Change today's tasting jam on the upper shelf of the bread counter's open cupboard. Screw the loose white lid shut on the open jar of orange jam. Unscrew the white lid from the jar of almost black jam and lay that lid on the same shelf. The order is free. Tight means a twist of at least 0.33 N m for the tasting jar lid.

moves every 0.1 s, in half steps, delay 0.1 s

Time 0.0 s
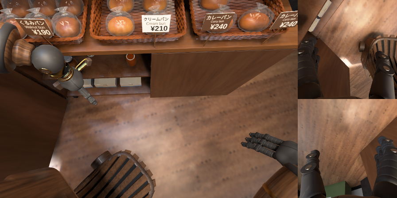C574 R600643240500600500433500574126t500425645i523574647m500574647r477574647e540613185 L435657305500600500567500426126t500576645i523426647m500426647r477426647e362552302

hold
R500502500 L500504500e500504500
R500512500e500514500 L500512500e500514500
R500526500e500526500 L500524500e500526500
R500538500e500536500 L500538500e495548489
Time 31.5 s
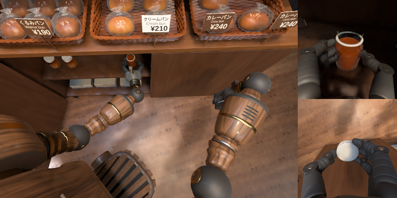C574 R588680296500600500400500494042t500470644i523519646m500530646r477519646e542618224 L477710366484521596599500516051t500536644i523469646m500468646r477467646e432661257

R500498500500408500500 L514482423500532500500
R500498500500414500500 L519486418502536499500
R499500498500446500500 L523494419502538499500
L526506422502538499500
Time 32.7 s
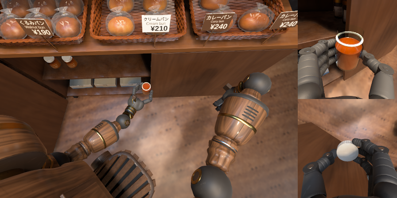C574 R588680296500600500426500433042t500470644i523519646m500530646r477519646e542618224 L499722328552521583585500447051t500536644i523469646m500468646r477467646e415661231

L557532480500522500500
L562528478500524500500
L569522479500526500500
L575518479498528501500
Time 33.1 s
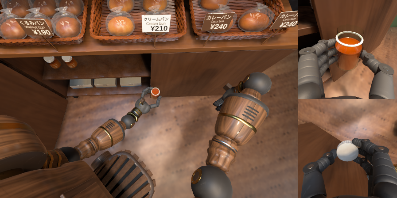C574 R588680296500600500426500433042t500470644i523519646m500530646r477519646e542618224 L513729323565520573574500433051t500536644i523469646m500468646r477467646e424662236

L579512478498528501500
L579504478500530500500
L579496480500532500500
L579490480500532500500
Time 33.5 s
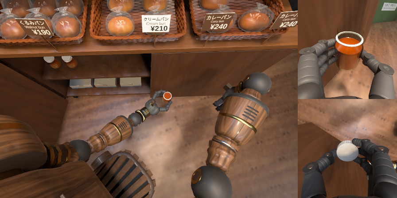C574 R588680296500600500426500433042t500470644i523519646m500530646r477519646e542618224 L531732318580521557558500419051t500536644i523469646m500468646r477467646e434662243

L577484478500532500500
L577478478500532500500
L581470479500534500500
L583462477500536500500
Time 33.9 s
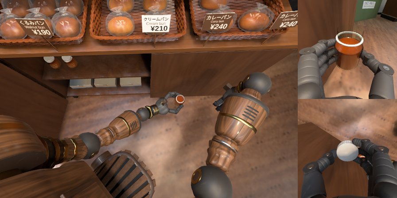C574 R588680296500600500426500433042t500470644i523519646m500530646r477519646e542618224 L548728312591521536537500407051t500536644i523469646m500468646r477467646e443661249

L584454474500538500500
L586450474500538500500
L586442472500538500500
L583438469500536500500
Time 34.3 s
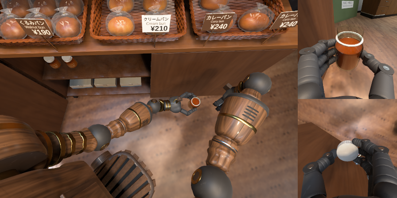C574 R588680296500600500426500433042t500470644i523519646m500530646r477519646e542618224 L567719306597521509510500400051t500536644i523469646m500468646r477467646e454657257

L576436468500534500500
L567440471500530500500
L552450477500522500500
L536462482500516500500
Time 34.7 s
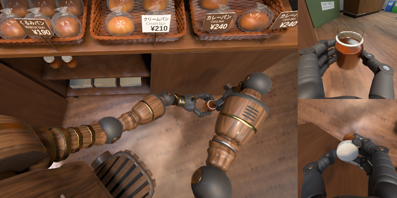C574 R588680296500600500426500433042t500470644i523519646m500530646r477519646e542618224 L583706299597521486486500401051t500536644i523469646m500468646r477467646e465651263

L520476488
hold
hold
hold
hold
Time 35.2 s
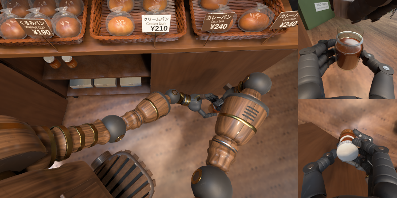C574 R588680296500600500426500433042t500470644i523519646m500530646r477519646e542618224 L587702296596521481481500402051t500536644i523469646m500468646r477467646e469649264

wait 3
R499508498
R499518498
R500520500
R500514500
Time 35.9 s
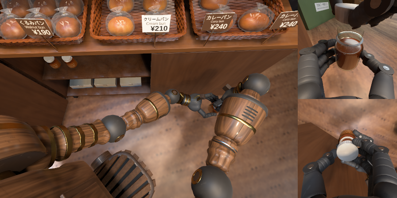C574 R588682296500600500426500433042t500470644i523519646m500530646r477519646e542618224 L587702296596521481481500402051t500536644i523469646m500468646r477467646e469649264

R500506500
hold
hold
R498500501
R496502501
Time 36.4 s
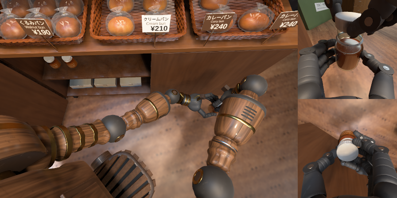C574 R588684296500600500426500433042t500470644i523519646m500530646r477519646e542617224 L587702296596521481481500402051t500536644i523469646m500468646r477467646e469649264

R498506501
R500510500
R500510500
R500510500
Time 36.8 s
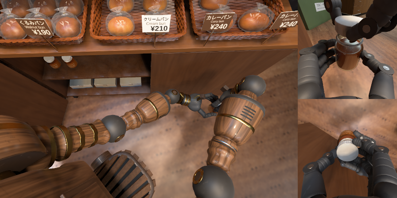C574 R587686296500600500426500433042t500470644i523519646m500530646r477519646e543617224 L587702296596521481481500402051t500536644i523469646m500468646r477467646e469649264

R499506498
hold
hold
R500500500500542500500
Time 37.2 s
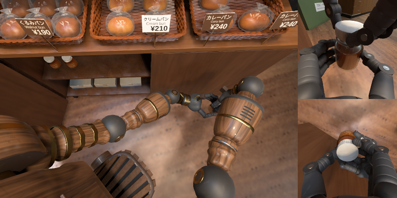C574 R587687296500600500426500433042t500470644i523519646m500530646r477519646e543617224 L587702296596521481481500402051t500536644i523469646m500468646r477467646e469649264

R500500500500586500500t500531489i500481493m500478493
R500500500499602498500
R500500500499602498500
R500498500500602500500
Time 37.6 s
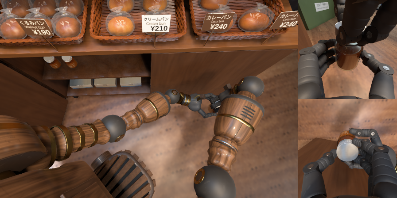C574 R587688296500600500402500478042t500470644i523518646m500529646r477518646e543616224 L587703296596521481481500402051t500536644i523469646m500468646r477467646e469649264

R500498500500602500500
R500500500500602500500
R500500500500604500500
R499500498500604500500
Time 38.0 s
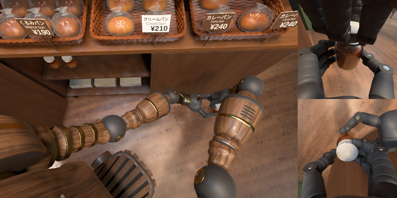C574 R587688296500600500415500553042t500470644i523518646m500529646r477518646e543616224 L587702296596521481481500402051t500536644i523469646m500468646r477467646e469649264

R499500498500602500500
R500500500500602500500
R500498500500602500500
R500498500500602500500
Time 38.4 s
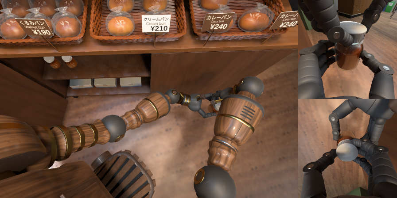C574 R587688296500600500478500598042t500469644i523518646m500529645r477518646e543616224 L587703296596521481481500402051t500536644i523469646m500468646r477467646e469649264

R500500500500602500500
R500500500500604500500
R498498499500604500500
R498498499500602500500
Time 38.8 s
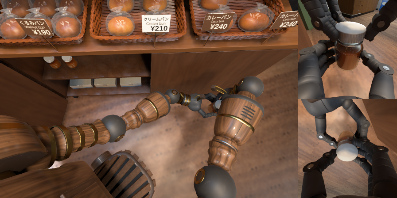C574 R588688296500600500553500585042t500469644i523518646m500529645r477518646e543616224 L587703297596521481481500402051t500536644i523469646m500468646r477467646e469649264

R500500500500602500500
R500500500500602500500
R500498500500602500500
R500498500500602500500
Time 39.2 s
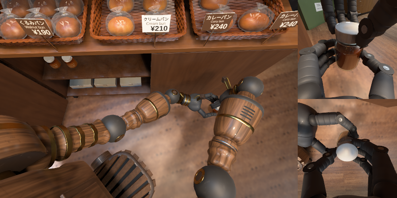C574 R587688296500600500597500522042t500469644i523518646m500529645r477518646e543616224 L587702297596521481481500402051t500536644i523469646m500468646r477467646e469649264

R500498500500602500500
R500500500500604500500
R500500500500604500500
R500498500500600500500 Lt500466488r500521495
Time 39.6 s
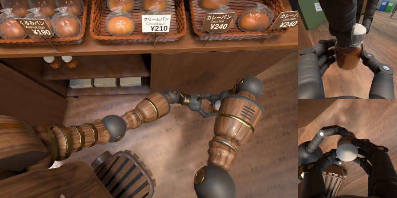C574 R587688296500600500585500447042t500469644i523518646m500529645r477518646e543616224 L587702296596521481481500402051t500536644i523469646m500468646r477467646e469649264

R500498500500568500500
R500498500499528498500
hold
R501500498500504500500
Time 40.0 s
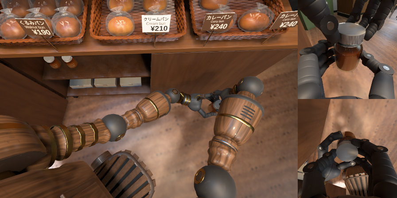C574 R587688296500600500550500414041t500469644i523517646m500528645r477518646e543616224 L587702296596521480479500402049t500534643i523468647m500467647r477466647e469648265

Lt500469490i500522493m500523494r500522494
Rt500528491i500486495m500483495r500486496
Rt500512497i500494498m500493498r500494498
Rt500499500i500501500m500501500r500501500
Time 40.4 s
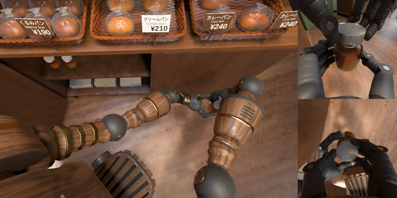C574 R587688296500600500550500414042t500469644i523517646m500529645r477518646e543616224 L587702296595522479479500402049t500534644i523468647m500467647r477466647e469648265

Rt500498500i500502500m500502500r500502500
Rt500498500i500503500m500503500r500503500 L498498501499496498500
R500498500t500497500i500505500m500504500r500503500
Rt500493500i500517500m500508500r500516500
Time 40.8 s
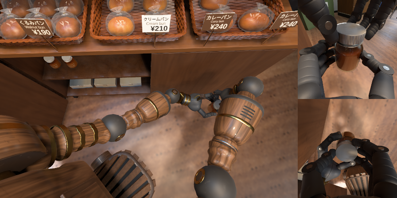C574 R587688296500600500549500413047t500466645i523519646m500531645r477521646e543616224 L587702296596521481480500402050t500535644i523469647m500468647r477467646e469649265

Rt500492500m500505501r500519500
Rm500502501r500514500
Rt500499500i500506500m500500501r500505500 L500498500
Ri500505500m500502500r500502500
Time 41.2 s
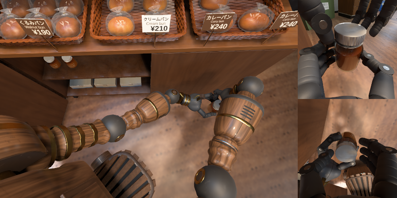C574 R588688296500600500549500413059t500459645i523534646m500536646r477537646e543616224 L586702297596521481481500402049t500535644i523469646m500468647r477467646e469649264

R498488499m500502500
R498474499
R500468500 L493510504500498500500
R500470500 L484526509500494500500
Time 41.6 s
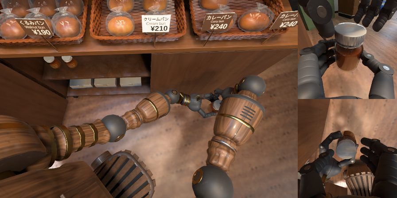C574 R587685296500600500549500413060t500460645i523538646m500538646r477538646e542617224 L586703297596521481481500402049t500535644i523469646m500468647r477467646e469649264

R500480500 L467540515500484500500
L448546523500476500500
L434550531500472500500
L427552535502468499500
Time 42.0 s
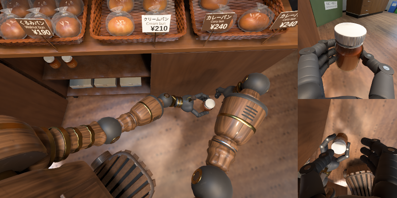C574 R588681296500600500549500413060t500460645i523538646m500538646r477538646e542618224 L578712301598521495495499400049t500535644i523469646m500468647r477467646e464652263

L420554535502464499500
L420550533500464500500
L419544531500464500500
L419538529500464500500
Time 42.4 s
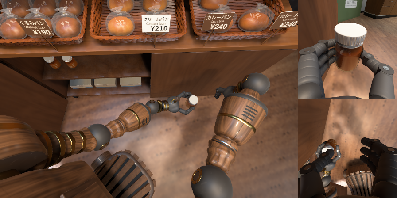C574 R588681296500600500549500413060t500460645i523538646m500538646r477538646e542618224 L560724310596521520521500402049t500535644i523469646m500468647r477467646e453657257

L418532525500466500500
L422524524502466499500
L423518522502468499500
L422512520500468500500
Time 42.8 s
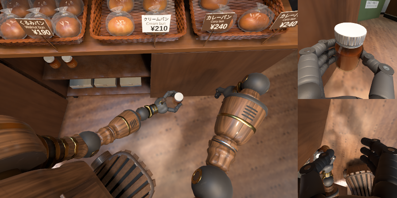C574 R588681296500600500549500413060t500460645i523538646m500538646r477538646e542618224 L542731316587521544545500411049t500535644i523469646m500468647r477467646e443661251

L424504519499468498500
L424500519501470498500
L424494519502470499500
L424486519500472500500
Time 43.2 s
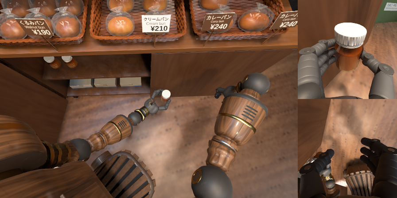C574 R588681296500600500549500413060t500460645i523538646m500538646r477538646e542618224 L525733321575521563565500424049t500535644i523469646m500468647r477467646e434662244

L426478519500474500500
L428472518502474499500
L434466516502474499500
L438462517502476499500
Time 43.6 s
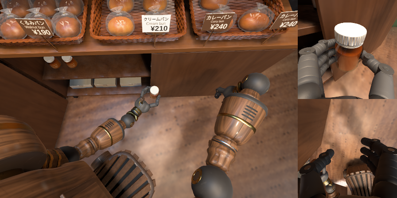C574 R588681296500600500549500413060t500460645i523538646m500538646r477538646e542618224 L508728325561521577578500438049t500535644i523469646m500468647r477467646e423662237

L445458518502478499500
L451458518502480499500
L456456521499480498500
L459454524499478498500
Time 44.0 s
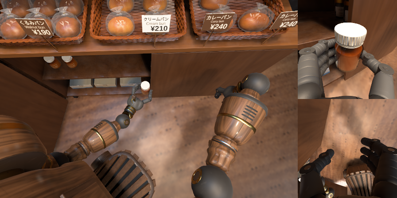C574 R588681296500600500549500413060t500460645i523538646m500538646r477538646e542618224 L496720329548521585587500451049t500535644i523469646m500468647r477467646e415661231

L461454530502474499500
L461454540502470501500
L465460551500466500500
L469468561500464500500
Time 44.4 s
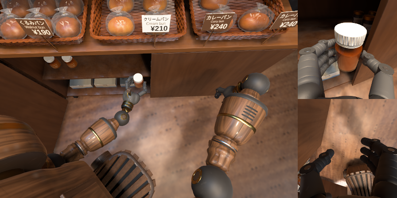C574 R588681296500600500549500413060t500460645i523538646m500538646r477538646e542618224 L486710337529521593595500470049t500535644i523469646m500468647r477467646e412661230

L473482568500464500500
L477494575500462500500
L481502580500462500500
L483508582500464500500
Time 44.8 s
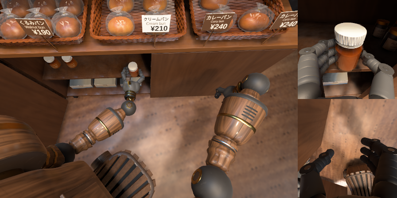C574 R588681296500600500549500413060t500460645i523538646m500538646r477538646e542618224 L480707353503521598600500497049t500535644i523469646m500468647r477467646e419662240

L485512573500470500500
L488514561500476500500
L492516544500484500500
L495516526t500472493i500517496m500518495r500518496
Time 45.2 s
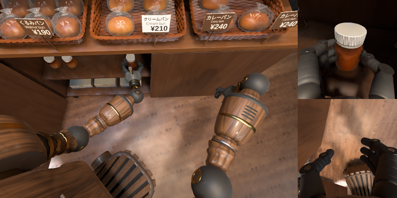C574 R588681296500600500549500413060t500460645i523538646m500538646r477538646e542618224 L477710368482521596598500518049t500535644i523469646m500468647r477467646e431661256

L497512511500498500500t500488498i500507499m500508499r500508499
Lt500501500i500499500m500499500r500499500
Lt500501500i500498500m500498500r500498500
Lt500502500i500497500m500497500r500497500
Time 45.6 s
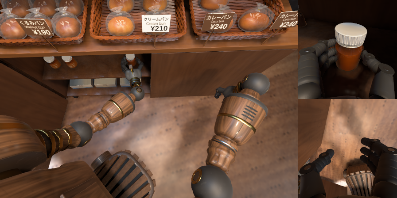C574 R587681296500600500549500413060t500460645i523538646m500538646r477538646e542618224 L476713371481521596598500520053t500537644i523468646m500467647r477466647e434660260

Lt500503500i500496500m500496500r500496500
Lt500507500i500491500m500492500r500493500
Lm500493500r500494500
Lt500504500i500494500r500496500
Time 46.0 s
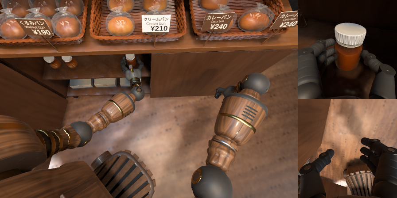C574 R588681296500600500549500413060t500460645i523538646m500538646r477538646e542618224 L476712370481521596598500520062t500541644i523462647m500461647r477461647e434660260

Lt500501500m500498500
hold
hold
L503498482t500504501i500496500m500496500r500496500
L504492463
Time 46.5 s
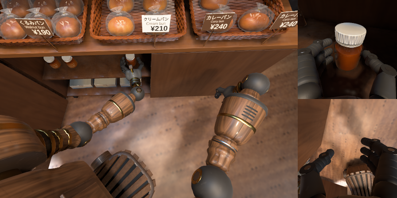C574 R588681296500600500549500413060t500460645i523538646m500538646r477538646e542618224 L476712370481521596598500520068t500543644i523459646m500458647r477459647e434660260

L498480447500502500500t500503500
L483468440500504500500
L456456448500506500500
L432448465502508499500
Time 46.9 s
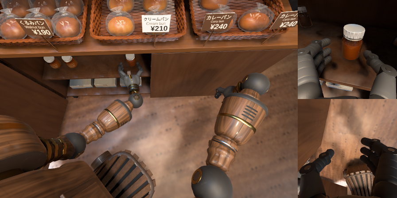C574 R588681296500600500549500413060t500460645i523538646m500538646r477538646e542618224 L474708358483522596598500518074t500547645i523455647m500455647r477455647e428662249

L412460491502506501500
L403480519
L406500541
L411512554
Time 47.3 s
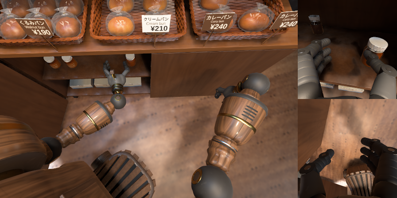C574 R588681296500600500549500413060t500460645i523538646m500538646r477538646e542617224 L454701358486521597599500514074t500547645i523455646m500455647r477455646e406660245

L413516560500498500500
L416516563
L417516567500496500500
L417514567
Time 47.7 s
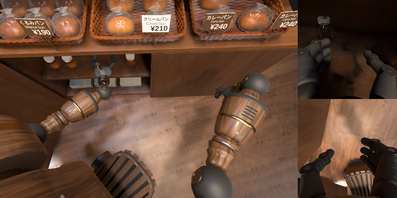C574 R588681296500600500549500413060t500460645i523538646m500538646r477538646e542618224 L435704372485521597599500515074t500547645i523455646m500455647r477455646e393655257

L419512566500496500500
L419512566
L425512565500496500500
L433510558
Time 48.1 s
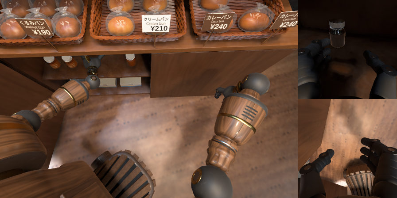C574 R587681296500600500549500413060t500460645i523538646m500538646r477538646e542618224 L417707387483520596598500517074t500547645i523455646m500455647r477455646e388649269

L451508549498498501500
L469508538498498501500
L485506521
hold
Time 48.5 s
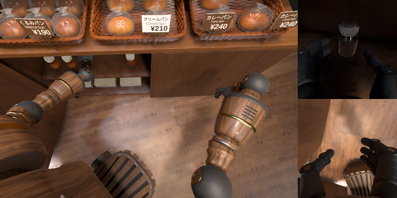C574 R587681296500600500549500413060t500460645i523538646m500538646r477538646e542618224 L407710397481521596598500519074t500547645i523455646m500455647r477455646e390647277

hold
hold
L498506515
L495512533t500496500i500503500m500504500r500504500
L493512543t500493500m500503500r500503500
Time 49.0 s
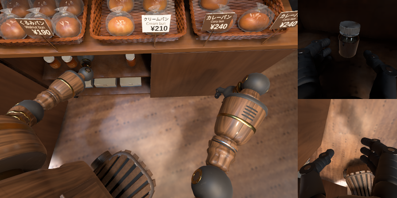C574 R587681296500600500549500413060t500460645i523538646m500538646r477538646e542618224 L407710399481521596598500519074t500547645i523455646m500455647r477455646e392647279

L493508541t500497500i500503500r500503500
L493504533t500492500i500504500m500503500r500504500
L494504524t500501500i500501500m500501500r500501500
L497502513t500501500
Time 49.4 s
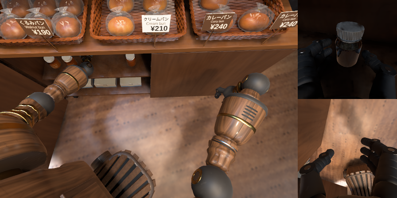C574 R588681296500600500549500413060t500460645i523538646m500538646r477538646e542618224 L405712407481521596598500519067t500542645i523458646m500458647r477458647e401646286

hold
hold
Lt500496500i500504500m500504500r500504500
Lt500495500i500505500m500505500r500505500
Li500505500r500505500
